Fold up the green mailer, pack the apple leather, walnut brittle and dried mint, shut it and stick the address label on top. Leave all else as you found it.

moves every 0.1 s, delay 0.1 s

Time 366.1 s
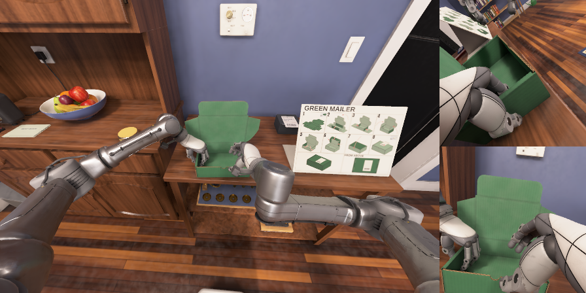C542 R511603350452579538521468593055t513515634i525587635m506587635r488588632e609600288 L472633373500600499400500506004t517458633i524438635m506439634r489439630e389586308

R550498519492500514500t499492499 L503496497501500508500i501500499m500498500
R549499523492500514500 L504499497501500514500t500501500i501500500r500497500
R548500527492500514500t500498500e528475480 L505500498501500517500i501499500m500498500r500498500
R545501530492500513500e520475489 L505500498501501515500t500502500i502497500m500496500r500496500
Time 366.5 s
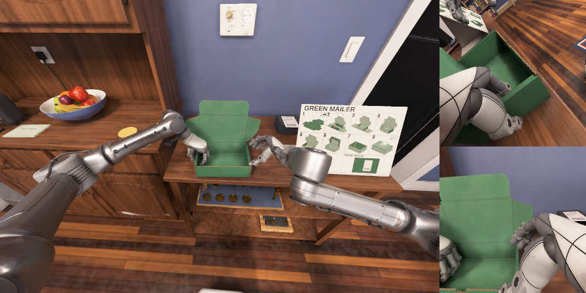C542 R531602358437572528525485596074t511506633i525596635m506596635r488596632e629592272 L472632373487599500401487506009t517462634i527437635m506437634r489436631e391583310

R542502534492501513500e511478498 L504499498501501509500t499508500i500492500m500492501r500493500
R535503532493501512500e503482507 Lt499505500i499496500m500496501r500497500
R520502520496501507500 L500499498t499506500i498495500m500495501r500495500
L501499498i498498500m501496500
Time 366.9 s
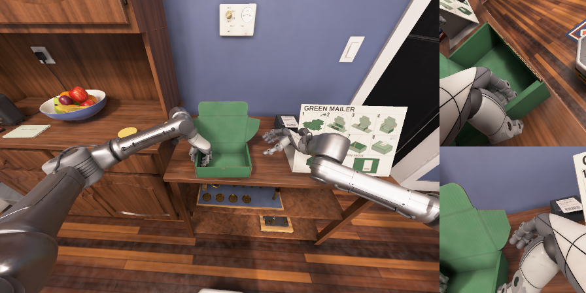C542 R546602371425562520526500597074t511505634i525596635m506596635r488597632e637581266 L473632372476597501403475506021t516468634i527431635m506431635r489430631e395580314

L502499498t499506500i499495500m501493500r500493500
L503500498t499503500i499497500m500496500r500496500
L503500498t499505500i500495500m500494500r500494500
L502500498m500497500r500497500
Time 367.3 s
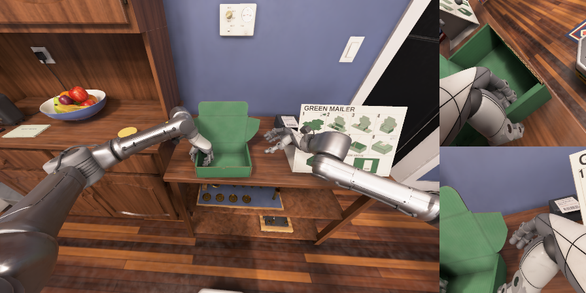C542 R547602372424562521527501596074t511505634i525596635m506596635r488597632e637580266 L474631372476597502403476506030t515472634i525427635m507425635r489424631e396580314

L502499498t499506500i500494500m500494500r500494500
L503499498t499503500i500497500m500497500r500497500
L503499498t499505500i499495500m500495500r500495500
L502500497
